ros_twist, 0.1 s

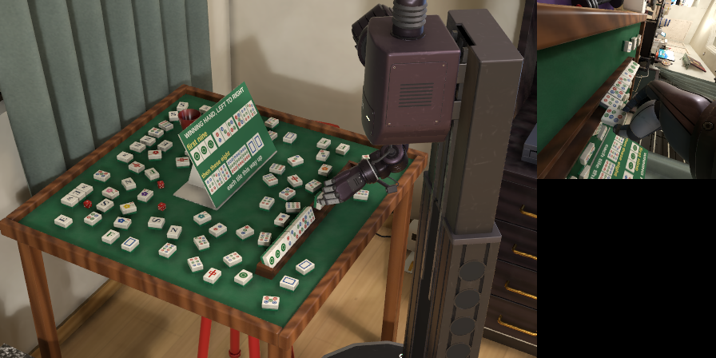R 168 -202 76, 68 -48 -56, 57 82 0, 14, tips 13 19 104, 13 54 105, 6 38 52, -8 35 47, -18 35 43. Base. Camera 476 1558 1367, -8 -82 -57, -100 10 0

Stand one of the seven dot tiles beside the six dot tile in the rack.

twist: {linear: {x: 0.016, y: -0.002, z: -0.036}, angular: {x: 0.00, y: 0.00, z: 0.00}}
gripper: {position: 0.000}
thumb: {thumb_x: 0.000, thumb_y: 0.000, thumb_z: 0.000}
index: {index_x: 0.000, index_y: 0.000, index_z: 0.000}
middle: {middle_x: 0.000, middle_y: 0.000, middle_z: 0.000}
ring: {ring_x: 0.000, ring_y: 0.000, ring_z: 0.000}
little: {little_x: 0.000, little_y: 0.000, little_z: 0.000}
cmd_vel: {linear: {x: 0.000, y: 0.000}, angular: {z: 0.00}}
